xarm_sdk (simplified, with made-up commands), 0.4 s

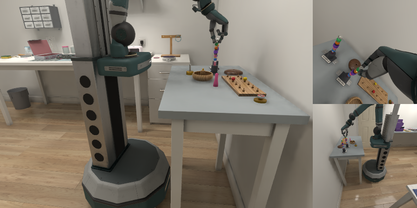R 496 141 968, 0 0 -100, 96 28 0, 3, tips 15 34 125, 16 60 126, 6 44 75. Base. Camera 478 -845 1033, -27 88 -39, 96 28 -3
arm.set_servo_cartesian([495.9, 140.7, 968.4, -180.0, 0.1, 106.2])
arm.set_gripper_position(29)
arm.move_thumb(15.1, 34.0, 125.0)
arm.move_index(15.6, 60.3, 126.2)
arm.move_middle(6.0, 44.2, 75.3)
base.move(0.0, 0.0, 0.0)

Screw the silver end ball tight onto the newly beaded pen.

arm.set_servo_cartesian([495.8, 141.1, 968.5, -180.0, 0.0, 106.2])
arm.set_gripper_position(21)
arm.move_thumb(2.3, 36.0, 124.7)
arm.move_index(27.7, 59.0, 126.0)
arm.move_middle(6.0, 44.5, 74.5)
base.move(0.1, 0.0, 0.0)
